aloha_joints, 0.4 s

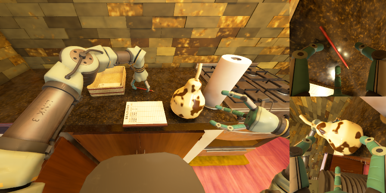R joints -1 35 55 132 -104 103 -50, 352 -337 130, 69 71 -16, -19 -4 -98, 124, tips 0 -70 147, 61 35 147, -61 35 146. L joints 107 -4 -124 49 -80 74 2, 667 -33 30, 24 -10 -97, 89 -38 26, 89, tips 0 57 147, 43 -25 147, -43 -25 147. Torso joints 343. Camera 109 -9 435, 74 -5 -67, -7 -100 0
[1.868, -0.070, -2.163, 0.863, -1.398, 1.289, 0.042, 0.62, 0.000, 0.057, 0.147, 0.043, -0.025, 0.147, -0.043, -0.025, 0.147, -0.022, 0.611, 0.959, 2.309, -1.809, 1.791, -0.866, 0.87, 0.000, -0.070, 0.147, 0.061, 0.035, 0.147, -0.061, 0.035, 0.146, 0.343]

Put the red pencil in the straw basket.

[1.829, -0.075, -2.170, 0.860, -1.413, 1.249, 0.070, 0.38, 0.000, 0.042, 0.145, 0.026, -0.015, 0.132, -0.025, -0.015, 0.133, -0.022, 0.611, 0.959, 2.309, -1.809, 1.791, -0.866, 0.88, 0.000, -0.070, 0.147, 0.061, 0.035, 0.147, -0.060, 0.036, 0.146, 0.343]
